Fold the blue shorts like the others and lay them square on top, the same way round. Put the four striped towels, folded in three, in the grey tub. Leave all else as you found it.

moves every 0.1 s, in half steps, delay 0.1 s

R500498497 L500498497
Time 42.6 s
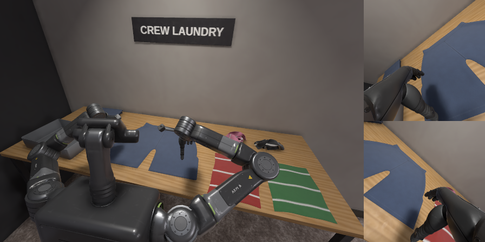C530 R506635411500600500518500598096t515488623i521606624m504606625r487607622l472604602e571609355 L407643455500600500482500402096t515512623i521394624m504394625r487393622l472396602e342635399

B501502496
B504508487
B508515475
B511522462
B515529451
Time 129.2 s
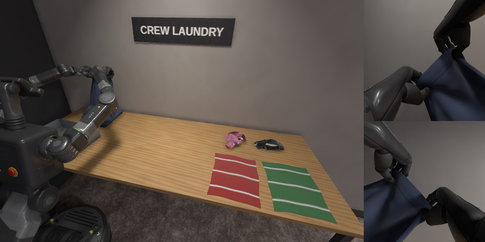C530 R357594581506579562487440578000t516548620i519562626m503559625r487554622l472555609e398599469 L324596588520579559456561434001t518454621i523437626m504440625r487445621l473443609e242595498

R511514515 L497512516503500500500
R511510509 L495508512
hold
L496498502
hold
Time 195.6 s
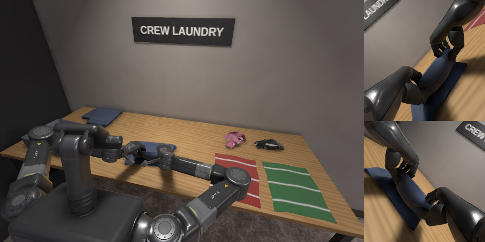C530 R475668430499591541475460588001t519548620i522564626m505562625r487557622l473558609e556632357 L444667435515591539448540425001t517454621i522436626m504440625r487444622l473443609e346615402

R497516479 L494516479
R499510486 L496512486
hold
R501500496
L498498499
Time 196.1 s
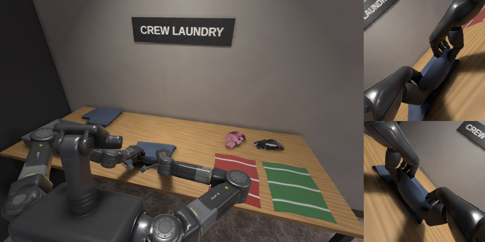C530 R475671426499591541475460588001t519548620i522564626m505562625r487557622l473558609e556635356 L444671431515591539448540425001t517454621i522436626m504440625r487444622l473443609e346618403

R501498498
hold
R501500498503500500500 L498500496
R501502493 L498502493503500500500
R501506487 L496506489
R499506486503502500500 L496508486503500500500e502502501
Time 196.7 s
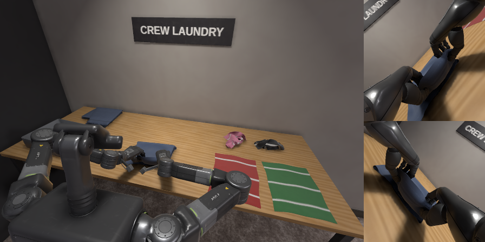C530 R475671425499591542475459588001t519548620i522564626m505562625r487557622l473558609e556635356 L444671430515591539447541425001t517454621i522436626m504440625r487444622l473443609e347619403

R498508485 L496508486
R499510486504500498500 L498508485503500500500
R501508487 L496508486503500500500
R499506489 L496506489
L497504495
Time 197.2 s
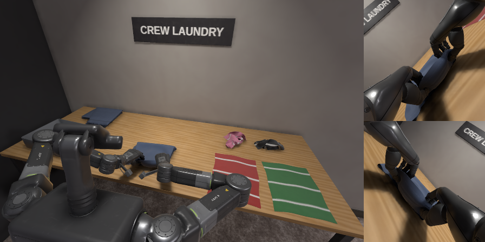C530 R474674422499590544475457587001t519548620i522565626m505562625r487557622l473558609e557638355 L443674427516590541448543426001t517454621i522436626m504440625r487444622l473443609e347620403

hold
hold
R501498498 L498498499
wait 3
Rt500517491i498480493m500491496 Lt501481490i498519493m500508496
R501498498t500515493i498482494m500492497 Lt501485493i498517494m500506497
Rt499513494 Lt500487494i499516495
Rt498505498i498486496m500494498r500501500l500501500 Lt500495498i499512497m500504499r500499500l500498500
R503498497t497491502i499494498m500499499r500505500l500505500 L498496496502498501500t499508502i500504499m500499500r500495500l499494500
R501498496t497485504i500498500m500501500r500506500l500506500 Lt498513503i499501500m500498500r500493500l500493500
R501498496t497484503i500501500m500503500r500506500l500506500 L498496496t498514502i500500499m500497500r500494500l500494500
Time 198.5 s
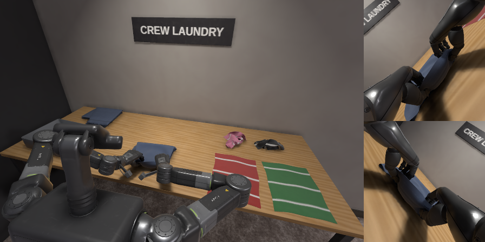C530 R474674421499590544475457587003t518544622i521563626m504561625r487558622l473560609e557638355 L443674427515590542448543426004t517458622i521437626m504440625r487442622l473441609e347621403

R498496496t498486502i500504500m500505500r500505500l500505500 L498496496t498513501i500497500m500496500r500495500l500494500
R498496496t499493500m500503500 L500496494t499508500l500497500
R497494495t500496500i500504500m500504500r500504500l500505500 L500496494i500495500m500495500r500495500l500495500
R498496493t500499500 L500496494t501501500
R498496493t500497500i500505500m500505500r500505500l500505500 L498496493t501502500i500495500m500495500r500495500l500495500
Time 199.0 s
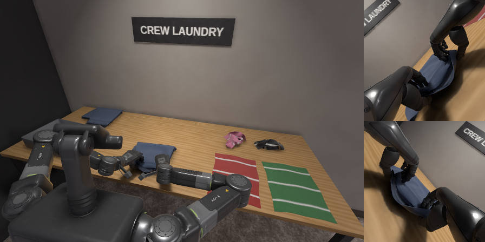C530 R474674420499590544475457587025t515526625i521565625m504566625r487566622l473568609e557638355 L443674426515590542448543426025t514475624i521435625m504435625r487434622l473432609e347621403

R498496493 L498496493t501503500i500496500r500496500l500496500
R499494492t500495500i500505500m500505500r500505500l500505500 L498494490t500505500i500495500m500495500r500495500l500495500
R499492489t500498500i500503500m500503500r500503500l500503500 L496492489498500499500t500503500m500497500
R500488484497502500500t500495500i500505500m500505500r500505500l500505500 L492488485496500499500t500505500i500495500m500495500r500495500l500495500
R503484479495502503500t500497500i500503500m500503500r500503500l500503500 L489486480493498499500t500503500
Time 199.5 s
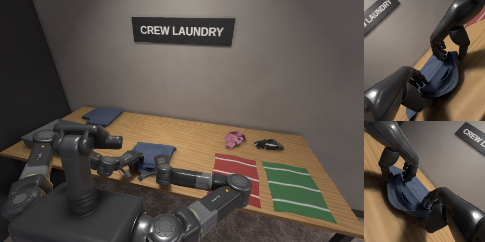C530 R474673419499590544475457587036t515521625i521572625m504572625r487573622l473575609e557638354 L442673424515590542448543426037t515479624i521428625m504428625r487427622l473425609e347621403

R504478474490504505500t500494500i500506500m500506500r500506500l500506500e508478494 L486480477491496498500t500505500i500495500m500495500r500495500l500495500
R507476471489504506500t500497500i500502500m500502500r500502500l500502500e508474491 L484476476489496498500t500503500i500497500m500497500r500497500l500497500
R508472473488506505500t501494500i500506500m500506500r500506500l500505500 L480472477487494499500t500506500i500495500m500495500r500495500l500495500
R511470475486506504500t501497500i500503500m500502500r500502500l500502500 L480470480486494501500t500503500i500497500m500497500r500497500l500497500e483466486
R511468481486508504500t500494500i500506500m500506500r500506500l500505500 L482468487486492501500t500506500i500494500m500494500r500494500l500495500
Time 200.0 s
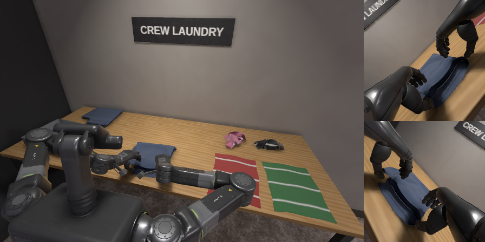C530 R475668412497593537480463591048t515515625i521578625m504578625r487579622l472581610e559633352 L438668418515593534451537421048t515485624i521421625m504421625r487421622l472419609e343617401

R513468488486508504500t500497500i500502500m500502500r500502500l500503500 L484466494485492502500t500503500i500497500m500497500r500497500l500497500
R514466499486510501500t500495500i500504500m500505500r500505500 L485466505485492505500t500505500i500496500m500496500r500496500l500496500
R519460511484512500500i500503500l500503500 L486462519485492505500m500497500
R520456523482512500500t500497500i500504500m500504500r500504500l500504500 L488456532485490505500t500503500i500497500m500497500r500497500l500497500
R525452532480514499500t500497500i500504500m500503500r500503500l500504499 L489452543482490505500t500503500i500497500m500497500r500497500l500498499
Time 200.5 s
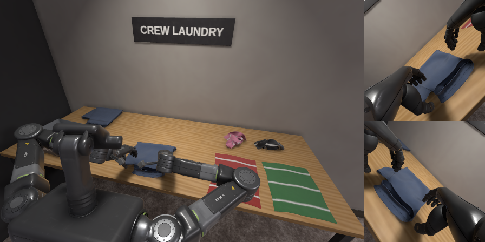C530 R478661410497596526487474596060t515509625i521584625m504584625r487584622l472586610e559625352 L434661418511597523456526414060t515491624i521416625m504416625r487415622l472412609e340609397

R528448543479516500500 L490448555481490507500
R530446548479516500500t500497500i500502500m500502500r501502500l500502499 L490446560479490509500t500503500i500497500m500497500r500497500l500498499e514468496
R527452545482514500500 L491450556482490508500m500498500e520472501
R522458538484512500500i500501500m500502500r500502500 L493458547486492507500e521476503
R516468530489510498500 L495468536490494505500e517486504
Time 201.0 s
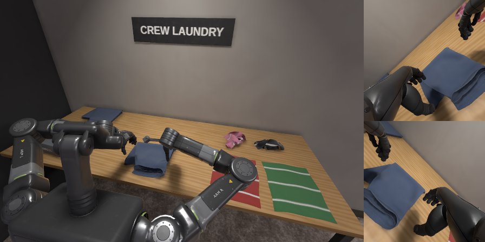C530 R486648421499600506502494600068t515505625i521588625m504588625r488589622l473587610e555617356 L431648432503600506464506407069t515495624i521411625m504411625r487411622l473413610e342601396

R511478520493506499500l499504499 L497478524493496502500
L498488511
hold
hold
R499502507 L500502506
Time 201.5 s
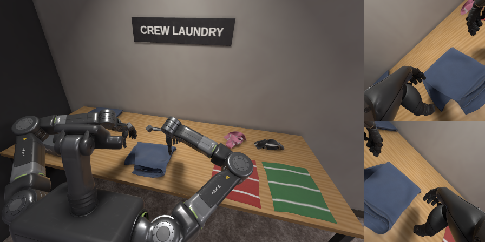C530 R489643425500600500506500600070t515505625i521589625m504589625r487590622l472591609e553614359 L430643437501600500466500406070t515495624i521411625m504411625r487410622l473413610e344599396

R499508520498500499500t500501500m500499500r500499500 L503508518499500502500t500499500i499501500r500501500
R498516533497500500500t500503500i500498500 L505516531
R496520541496502502500t500501500i500499500m500498500l500499500 L508520539497498500500l499497499
R494524553t500502500i500498500m500499500r500499500 L508524549496498499500t501495500i500502500m500502500
R493526563497500500500t500506500i500496500m500497500r500498500l500499500 L510528556496498499500t500498500r500502500l500498499
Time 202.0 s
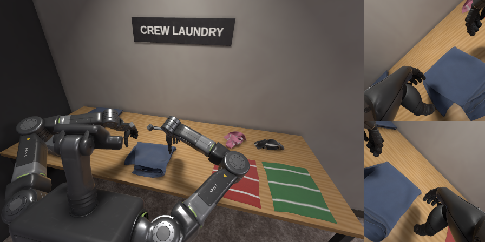C530 R489647432499600498507502600067t515506625i521588625m504588625r487589622l472591609e550615362 L431647443500600498467498406069t515495624i521412625m504411625r487411622l473413610e347601398

R493530568496500502500t500501500i500499500m500499500 L510532562496498499500t500496500i500502500e533516520
R492532570496502502500t500505500i500497500m500498500r500498500l500499500 L511532563496498502500t500501500m500502500l500499499
R493532568497502503500t500498500i500501500 L511530563497498500500l499497499
R492530567497502503500i499500500r500498500l500498500 L511530563496498499500t500501500i500501500m500502500r500502500l499498499
R492530567497500503500t500498500i500501500 L511530563496498499500t500499500
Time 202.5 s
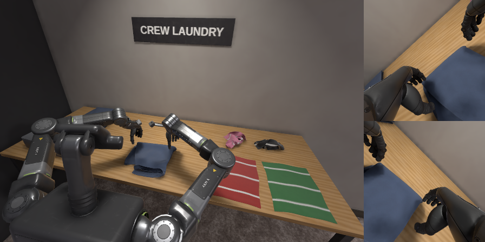C530 R487655449498600494507507600060t515510625i521585625m504586625r487587622l472589609e541619372 L434655460500600493468494405063t515492624i521414625m504414625r487413622l474415610e355606404

R493530566496500502500t500499500 L510530562497498500500t501500500m501500500
R494526559t500504500i500498500m500499500 L509528553497498500500t500495500i500502500m500501500l499498499
R495520549499502502500t500501500i500499500 L509522545t500499500i500501500l499496499e542516513
R497516534t500502500i500498500m500499500 L506514532498500499500t500496500i500502500m500502500l499497499
R497510524t500499500i500499500 L504508522t500501500i501500500m500501500
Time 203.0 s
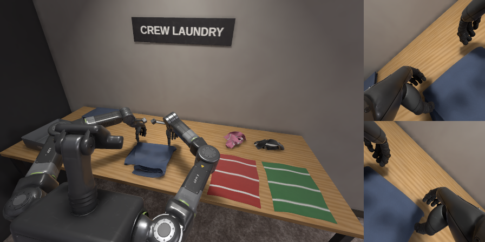C530 R485663466496599490508511599060t515510625i521584625m504585625r487586622l472587609e528623380 L437663475500599489470490405059t515490624i521416625m504415625r487415622l473416611e366612408

R498506511i500500499 L502504510l499498499
R500500503500500500500i500501500
Ri500501500
R500496497
hold
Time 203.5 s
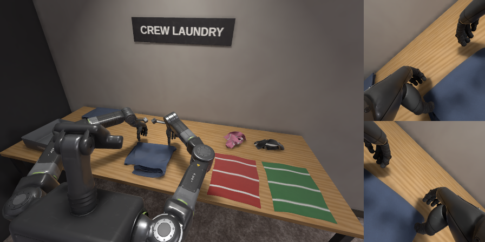C530 R485665469496599489508511599060t515510625i521585625m504585625r487586622l472587609e524623381 L438664478500599489469489405060t515490624i522416625m504416625r487415622l473416611e369614409

Li499500500
hold
R498496499
hold
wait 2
R501504496 L500504497
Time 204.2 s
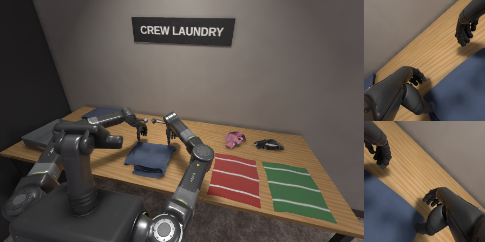C530 R484664469496599489508511599060t515510625i521585625m504585625r487586622l472587609e524623382 L438664478500599489469490405060t515490624i521416625m504416625r487415622l473416611e369614409

R500512494503500500500 L498512496m500499500
R499524492 L500522494503500500500
R499530492503500500500 L500530494
R498538493 L500538494
R500544494 L500544494
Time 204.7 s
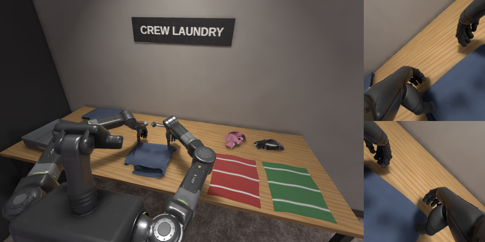C530 R484670468496600491508509599061t515510625i521585625m504585625r487586622l472587609e526626381 L437670477501600490470491405060t515490624i521416625m504415625r487415622l473416611e367616409

R501544496 L501542496501500498500
R500536497 L500536497
R500524497 L500526497e506508502
R500516497 L500518497e509502502
R500510497 Lt500501500e506506502
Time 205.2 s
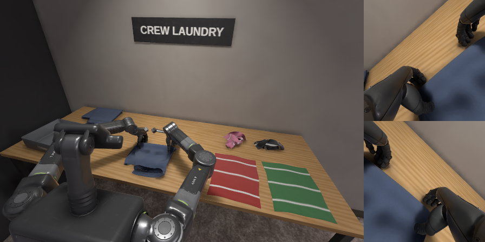C530 R484679468496600491508509599061t515509625i521585625m504585625r487586622l472587609e527631380 L437679477501600491469491405060t515490624i521416625m504415625r487415622l473416611e367620410

Rt500500499
hold
R501506498t501501500
L500506497
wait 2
Rt501504500i500498500m500499500r500495500l500495500 L498506496t500497500i500501500m500500501r500505500l499498499
R500506494t501509500i500496500m500498500r500493500l500494500 L498506493t501492500i500504500m500502500r500507500l499503498
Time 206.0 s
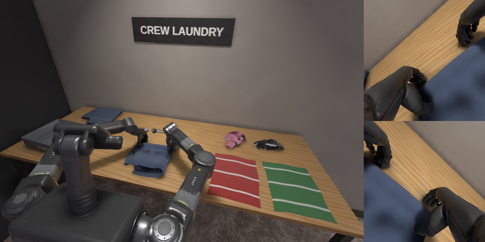C530 R484679468496600491508509599062t515508624i521585625m504584625r487586622l472587609e527631381 L438679477501600491469492405060t515491624i521416625m504416625r487415622l473416611e367620410

R499506492t501516499i500492500m500496500 Lt501485499i500508500m500504500
R499506492t502526497i500488499m500493499l500497500 L497508492t502476497i500512499m500508499l500503498
R501506493t502526496i500488499m500492499r500497500l500497500 L498506493499498502500t502475496i500512499m500508499r500503500l500502499
R501506496500500500500t502523495i500489498m500492499r500494500l500494500 L497506495t502479496i500510498m500508499r500506500l500505500
R501508496t501509498i500494499m500494500r500492500l500492500 L498508496499500502500t500492499i500505500m500506500r500508500l500507500
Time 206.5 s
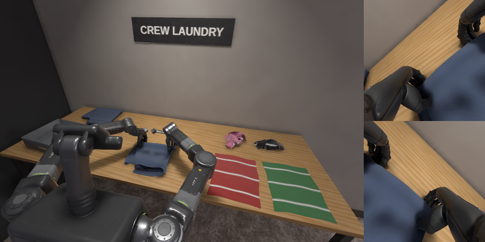C530 R484679467496599491508509599035t515525623i521573625m504577624r487578622l472580609e527631380 L437679476501600490470491405035t516475623i521427625m504423624r487422622l473420609e367620410

R501506496t500500501i500498500r500492500l500492500 L497506495t500502501i500502500r500508500l500507500
R501506493497500500500t500498502i500500501m500498501l500496500 L498506493499500502500t499504501r500504500
R501506493t499494502i500501501m500500501r500500499l500501500 L497506492497500500500t499506501i501500500m500500501r500500499l500500501
R501506490t499490503i500502501m500500501r500502499l500503500 L498506490496500502500t499507502m500501501l500498500
R501506490497500500500t499488502r500503499 L496506489t499508502r500498500
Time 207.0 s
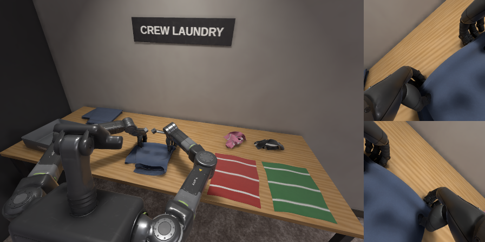C530 R484679466495599490508511599025t516531622i521571625m504572625r487570622l472571609e528631380 L437680475501599489470490405027t516470622i521429625m504428625r487430622l472428609e366620410

R501506490496500499500t499494502i500499500r500497500l500497500 L496506489497500503500t499505502i500499500m500500501r500502500l500502500
R501508490496500499500t500502500i500496499m500498499r500494500l500495500 L497506492496500502500t500496500i499504500m500502500r500504500l500504500
Rt500508499i500493499m500497499 L497506492t501488498i499508499m500504499
Rt500509498i500493499m500497499 Lt501486496i499510498m500505498r500503500l500503500
R501506496t500507499r500498500l501498500 L498506496t501489497i500507499m500504499r500503500l500503500
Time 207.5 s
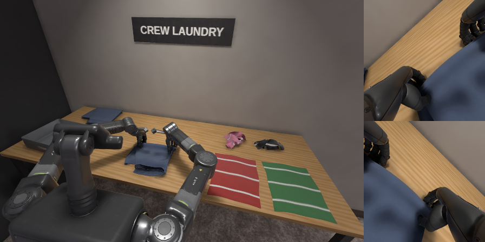C530 R484679465495599487508513599026t516529623i521569625m504571625r487568621l472569609e528631380 L437680474500599486470487405026t516470623i521430625m504429625r487432621l472430609e366620410

Rt500504499i499497499m500498500r500498500 Lt500496499i500504500r500503500l500503500
Rt501509498i499495499m500497500r500497500l500498500 Lt500493499i500504500m500503500r500503500
Rt501513496i499492498m500496499l500498500 Li500504499l500502500
Rt502521492i500488496m500494498 Lt501484495i500508498m500505499r500503500l500502500
Rt503526489i500485495m500492497r500498500l500498500 L498504499t502482493i500510497m500506499r500503500l500503500
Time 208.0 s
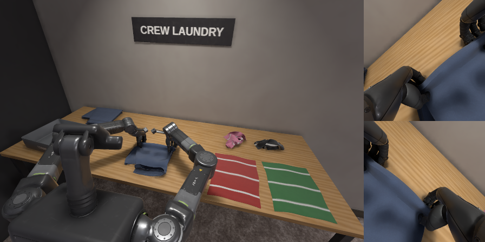C530 R484679464495599487508513599020t516532623i521566625m504568625r487566622l472567609e528631380 L436680473500599486470487405015t516465622i521436625m504434624r487435622l472434609e366620409

R501504498t503523490m500493498r500498500 Lt503476489i499514495m500507498
Ri499487496r500497500 Lt502478490i499515495m500507498r500503500l500502500
Rt502520491i499486496m500494499l500499500 Lt502479490l500502500
Ri499485495m500493498r500497500l500498500 L497502497t502479490i500516495m501507498
R500502497t503521490i500484495r500496500l500497500 Lt502478489i500517494m501508497r501502500l500502500
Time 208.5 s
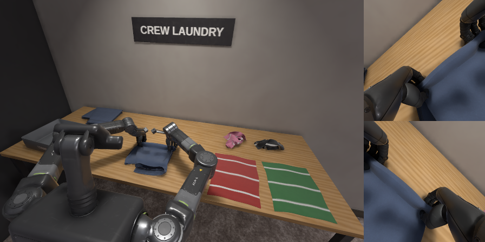C530 R484679465495599487508513599006t516542620i521563624m504564624r487564622l472565609e528631380 L437680474500599486470487405005t516457621i521437624m504438624r487439622l472437609e366620409

Ri500483495m501492498 L498502499r501503500
Rt503522490l500498500 Lt502478489i499518494l500502500
Rt503522489i499483494r501496499 Lm500508497
Rt503524489i499482494m500491497l500498500
Ri499482493 Lt502477488i498518493m500509497r500502499
Rr500496499 Lr500503499l500501500
Rt503525488i499481493m500491497l500499500
Rr500496499l500499500 Li500519493
Rm500490496r500496499 L497502497i500519493
Rt502525487i498480493r500495499l500499500 Lt502476488
Lt502476488
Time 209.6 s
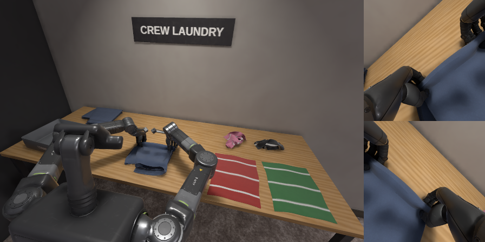C530 R484679465495599487508513599005t517542622i522562625m504562625r487560623l472559609e528630380 L437679474500599486470487405004t517457621i522438625m504439625r488442622l472441609e366620409

Lm500509497
Rt503526487i500479492m501490496l501499500 Ll500501500
hold
Rr501493497 Lt502476487i498520493r500503500
R500502494 L498500496
R500496494m500490496 L498496496t502475487m501509496
R498490493 L497488495502500501500m501509496
R499482492503502500500t502527486r501495498 L497478495503500500500i500520492m501509496l500501500
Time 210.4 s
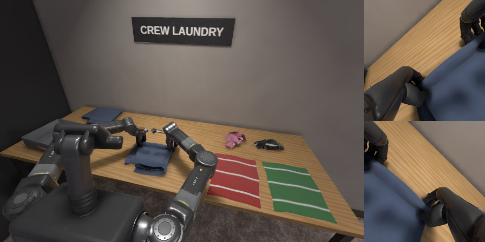C530 R484679464495599487508513599005t517542622i522562626m504561625r487557622l473557609e528630380 L437679473500599486470487405003t517457621i520438626m503440625r487443622l472442609e366620409

R499472492 L497468492504500498500
R501464490504500498500l500499500 L498462490504500498500m501509496r500502499
R498458490506500500500 L499460492504500498500
R499458492506500500500m500491496 L498458493504500498500e498476496
R501462493 L498462493e497478495
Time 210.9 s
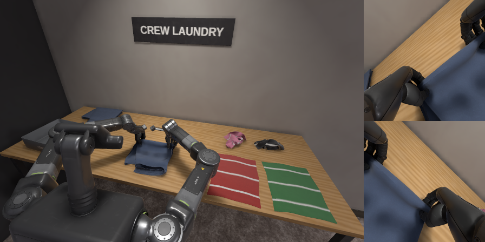C530 R484672463496599490508510599005t517542622i522562626m504560625r487557621l473557609e530627379 L436672472500599490470490405003t517457621i521438626m504440625r487444622l472443609e363616408

R501468493503500500500 L499466492503500500500
R500474494 L500476494503500500500
R498478496503500500500 L500478497
R498486496 L498486496
hold
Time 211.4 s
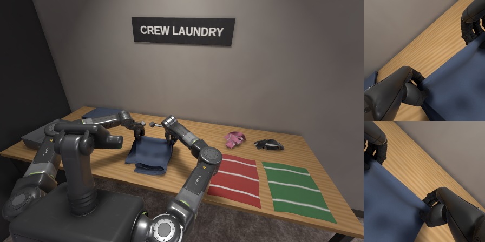C530 R483664462496600493508507599005t517542622i522562626m503560625r487557621l473556609e532623378 L436664471501600492470493405003t517457621i521438626m504440625r487444622l472443609e362612407

hold
L501498498
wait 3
R500488494503500500500 L500490494503500500500
R499480492 L498480490504500498500
R499468486506500500500 L496468486507500498500
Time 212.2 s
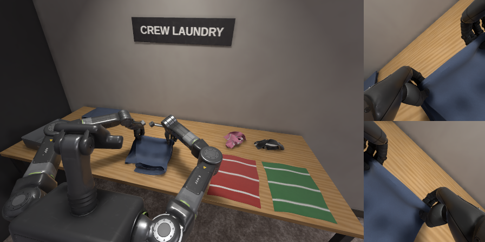C530 R483663462496600494508507599005t517542622i522562626m503560625r487557621l473556609e532623378 L436663471501600493470493405003t517457621i521438626m504440625r487444622l472443609e361611407

R497458482508500499500 L496458483507500498500
R497448479510500498500 L496448480507500498500
R497440476510500498500 L494440476510500498500
R495438475510500498500 L494436476511500496500e483468486
R495436475511500499500 L494436476510500498500
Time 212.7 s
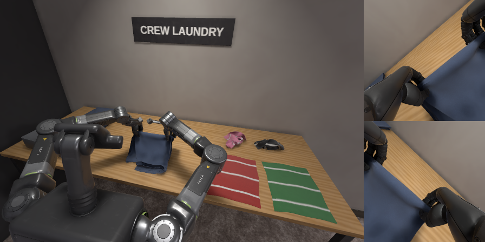C530 R483652458497600501508499600005t517542622i522562626m503560625r487557621l473556609e535618375 L435652467503600500470500405003t517457621i521438626m504440625r487444622l472443609e356607404

R494436476511500499500 L494434476510500498500
R496436478508500499500 L494436476510500498500
R497436479508500499500 L496436478510500498500
R496436478510500498500 L494436479510500498500
R496436478510500498500 L494436479510500498500
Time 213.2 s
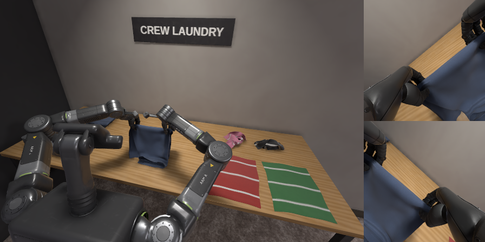C530 R481636452498599510508490599004t517542622i522562626m503560625r487557621l473556609e538611372 L433636462505599509470510405003t517457621i521438626m504440625r487444622l472443609e352600400

R494434479510500498500 L494436479508500499500e495472485
R496434480508500499500 L494434479508500499500
R496436480507500498500 L496434480508500499500
R494434479508500497500 L496434480508500497500
R493434481510500498500 L493434481508500497500t502475487
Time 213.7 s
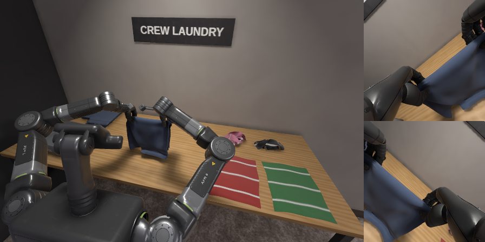C530 R480620448500598518508482598004t517542622i522562626m503560625r487557621l473556609e538603369 L432620457507598517470518406003t517457621i521438626m504440625r487444622l472443609e349593396

R493436481508500499500 L492434482508500499500
R495436482507500498500 L493436483508500499500e500474484
R495442485507500498500 L496442483507500498500
R498452487507500498500 L496452486506500500500
R498462490 L498462490
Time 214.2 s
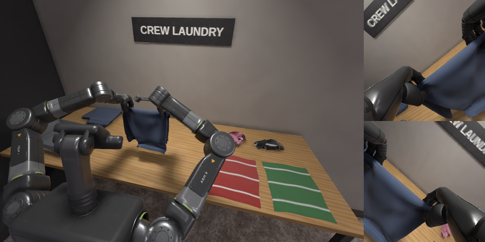C530 R478604444502597525508475597004t517542622i522562626m503560625r487557621l473556609e536596367 L430604454509597524470525408003t517456621i521438626m504440625r487444622l472443609e348588392

R498472493503500500500 L498474493503500500500
R498486496 L500484494
R500494497
hold
R501496496 L500498497
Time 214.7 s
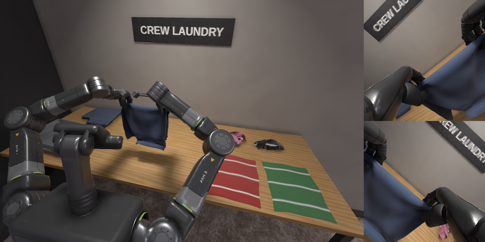C530 R478598443502596527508473596004t517542622i522562626m503560625r487557621l473556609e535593367 L430598452509596526470527408003t517456621i521438626m504440625r487444622l472443609e349586391

hold
hold
hold
hold
hold
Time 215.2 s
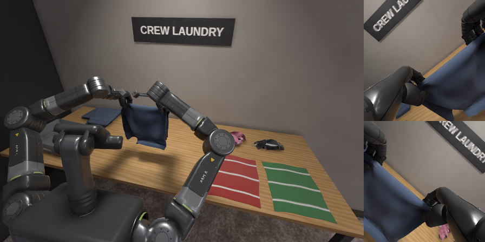C530 R478598443502596527508473596004t517542622i522562626m503560625r487557621l473556609e535593366 L430598452509596526470527408003t517456621i521438626m504440625r487444622l472443609e348586391

hold
B502504500
B505510500
B508516500
B511521500
